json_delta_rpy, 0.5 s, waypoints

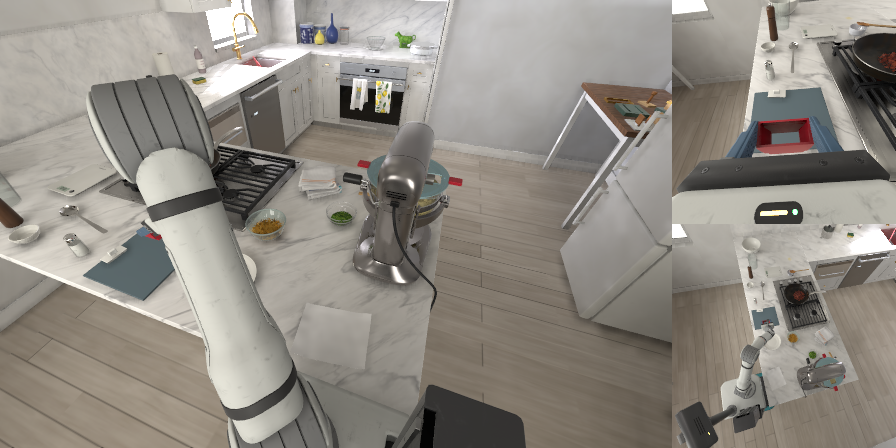R 615 -307 211, 82 -1 -57, -1 -100 0, 70. Base. Head -70 42. Camera -48 71 731, 25 -70 -67, -94 -34 0

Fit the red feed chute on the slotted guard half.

{"arm": {"position": {"x": -103.1, "y": 34.6, "z": 39.7}, "rotation": {"roll": 0.1, "pitch": 0.4, "yaw": 0.8}, "grip": 0.55}, "head": {"pan": 0.2, "tilt": 0.0}}
